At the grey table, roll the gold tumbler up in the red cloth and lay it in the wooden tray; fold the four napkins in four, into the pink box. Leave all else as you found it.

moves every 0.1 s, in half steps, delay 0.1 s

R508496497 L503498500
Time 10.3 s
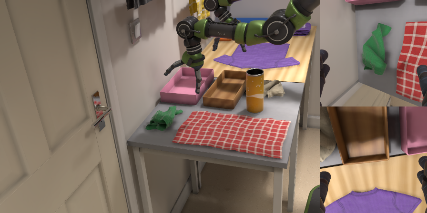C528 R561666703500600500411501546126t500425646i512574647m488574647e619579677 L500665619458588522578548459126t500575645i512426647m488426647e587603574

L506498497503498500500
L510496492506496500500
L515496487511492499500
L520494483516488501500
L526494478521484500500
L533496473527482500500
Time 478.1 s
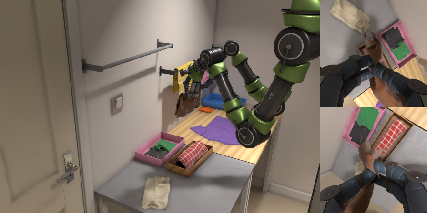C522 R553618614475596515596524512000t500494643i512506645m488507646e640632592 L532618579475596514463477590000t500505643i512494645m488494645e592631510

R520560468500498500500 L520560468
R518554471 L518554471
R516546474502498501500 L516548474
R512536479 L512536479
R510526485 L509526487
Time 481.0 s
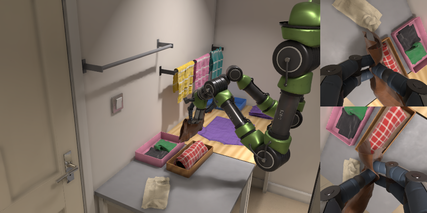C522 R557646606474596514596523515000t500494643i512506645m488507646e658645586 L537647571475596515464477590000t500505643i512494645m488494645e605645494

R503550500e497550500 L504548498e500550500
R501552498e500550500 L501550498e500550500
R501548498e497550500 L501548498e499550502
R501548498e497550500 L501550498e499550502
R503548500e497550500 L503550500e500550500
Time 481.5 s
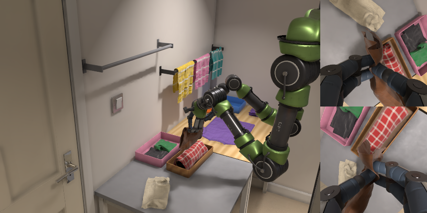C522 R558658606475596514596523515000t500494643i512506645m488507646e659656586 L537658571475596515464477590000t500505643i512494645m488494645e606656494

R503548500e497550500 L503548500e499550502
R503548500e497550500 L503546500e499550502
R501548498e497550500 L501546498e499550502
R501548498e498550499 L501548498e500550500
R501550498e500550500 L501550498e500550500
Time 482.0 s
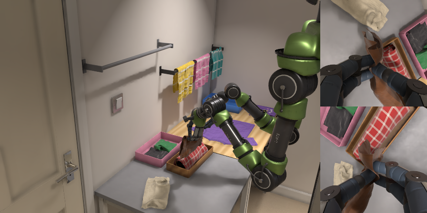C522 R558669606475596514596523515000t500494643i512506645m488507646e659667586 L537669571475596515464477590000t500505643i512494645m488494645e606667494

R503548500e497550500 L501548498e499550502
R503548500e497550500 L501548498e499550502
R503544500e497550500 L503546500e499550502
R501540498e492550501 L503540500e497550505
R501528498e490542503 L503528500e495542507
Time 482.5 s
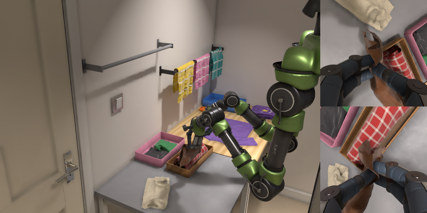C522 R558680606475596514596523515000t500494643i512506645m488507646e659678586 L537680571475596515464477590000t500505643i512494645m488494645e606678494

R501516498e492526501 L501514498e495526507
hold
hold
hold
hold
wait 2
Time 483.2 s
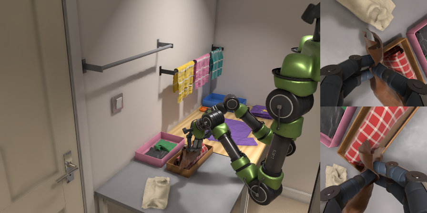C522 R558683606475596514596523515000t500494643i512506645m488507646e657683586 L537683571475596515464477590000t500505643i512494645m488494645e605683495

hold
R505502496 L506504499500498500500
R509506494500502500500 L510508500
R513512492 L515514496
R514516490501500498500 L519516494
R518522488 L521522491498502499500
R521526488501498498500 L521526488
